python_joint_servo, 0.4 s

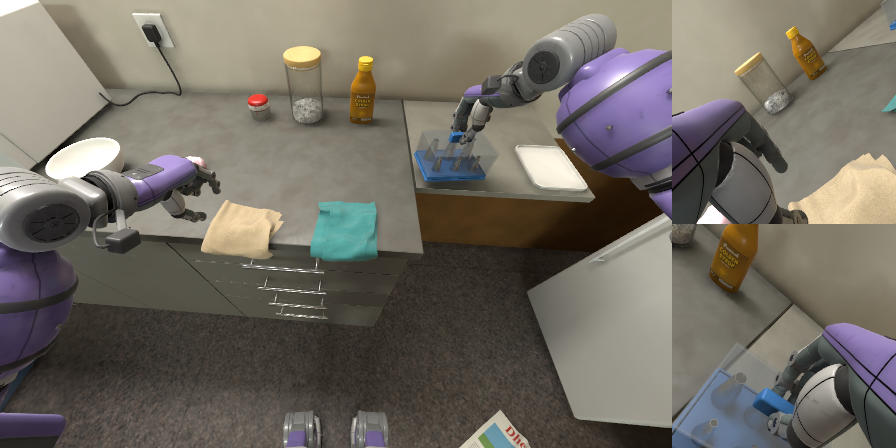R joints 80 49 -47 89 53 -73 25, 611 -278 1020, 0 0 -100, 100 8 0, 8, tips 16 37 122, 24 60 124, 5 60 124, -10 42 56. L joints 18 42 9 136 48 -70 7, 438 236 1003, 28 -11 -95, -89 34 -30, 25, tips 14 -19 124, 15 -74 125, 7 -44 74, -10 -41 66. Torso joints 471. Base. Head 0 54. Camera 140 0 1349, 58 0 -81, 0 -100 0
right.servo_j([1.396, 0.853, -0.824, 1.552, 0.931, -1.273, 0.436])
right.gripper.move(0.008)
right.move_thumb(0.016, 0.037, 0.122)
right.move_index(0.024, 0.060, 0.124)
right.move_middle(0.005, 0.060, 0.124)
right.move_ring(-0.010, 0.042, 0.056)
left.servo_j([0.309, 0.741, 0.157, 2.367, 0.831, -1.218, 0.124])
left.gripper.move(0.025)
left.move_thumb(0.014, -0.019, 0.124)
left.move_index(0.015, -0.074, 0.125)
left.move_middle(0.007, -0.044, 0.074)
left.move_ring(-0.010, -0.041, 0.066)
torso.move(0.471)
base.move(0.000, 0.000, 0.000)
head.move(-0.001, 0.950)

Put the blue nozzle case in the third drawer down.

right.servo_j([1.375, 0.918, -0.808, 1.627, 1.095, -1.244, 0.233])
right.gripper.move(0.000)
right.move_thumb(0.020, 0.069, 0.106)
right.move_index(0.021, 0.043, 0.117)
right.move_middle(0.005, 0.045, 0.116)
left.servo_j([0.308, 0.741, 0.158, 2.367, 0.831, -1.218, 0.124])
left.move_thumb(0.015, -0.019, 0.124)
left.move_middle(0.007, -0.044, 0.073)
head.move(-0.001, 0.949)
